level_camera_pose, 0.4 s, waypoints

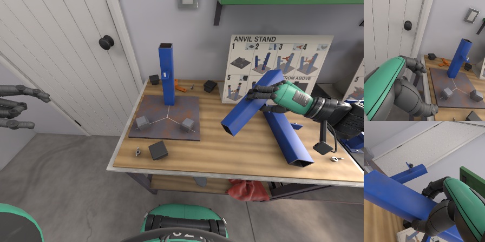R 248 289 319, -43 64 64, -71 -67 19, 44, tips 17 13 125, 24 72 125, 6 72 125, -10 43 56, -22 42 51. L -366 212 210, 79 58 21, 18 11 -98, 72, tips 15 -4 124, 23 -90 125, 7 -90 126, -10 -40 66, -22 -39 59. Base. Head 4 42. Camera 453, -1 78 63, 100 1 0
R562572330457564564429433519044t500500500i500500500m500500500r500500500l500500500 L408553302579558521518511402072t500500500i500500500m500500500r500500500l500500500 B500500500 E500500

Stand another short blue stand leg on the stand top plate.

R556564334468543584436425513030t499544486i498483495m500484494 L408553302579557521519511402072i501500500 B500501500
